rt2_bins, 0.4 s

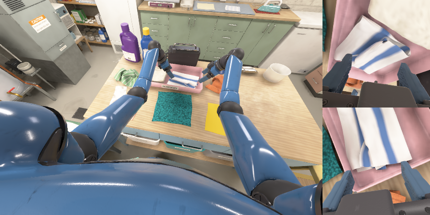R 736 -146 107, 13 50 -85, 97 -25 1, 88. L 747 81 96, 18 -48 -86, 94 34 1, 86. Base. Camera 98 14 638, 52 11 -85, 21 -98 0

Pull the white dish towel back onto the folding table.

0 130 153 123 120 112 143 52 130 120 125 146 113 110 58 128 128 128
